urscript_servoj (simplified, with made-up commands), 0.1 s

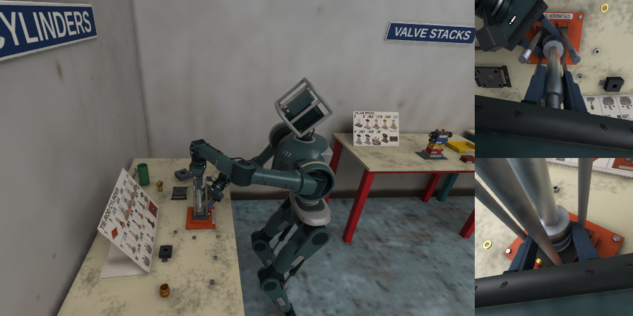R joints 23 24 -44 106 -150 46 4, 508 -5 63, 61 61 -51, 70 -71 0, 48. L joints 104 9 -101 71 106 -87 48, 516 7 216, 0 0 -100, 22 98 0, 25. Torso joints 393. Base. Camera 484 1091 967, -12 -87 -48, -99 10 5
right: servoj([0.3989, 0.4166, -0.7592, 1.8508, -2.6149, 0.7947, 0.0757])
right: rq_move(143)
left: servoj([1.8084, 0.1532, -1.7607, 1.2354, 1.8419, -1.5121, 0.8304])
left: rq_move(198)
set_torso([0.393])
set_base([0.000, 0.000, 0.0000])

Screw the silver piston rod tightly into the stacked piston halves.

right: servoj([0.4013, 0.4153, -0.7638, 1.8389, -2.6077, 0.8019, 0.0745])
right: rq_move(164)
left: servoj([1.7846, 0.1615, -1.7274, 1.2377, 1.8133, -1.5189, 0.3534])
left: rq_move(255)
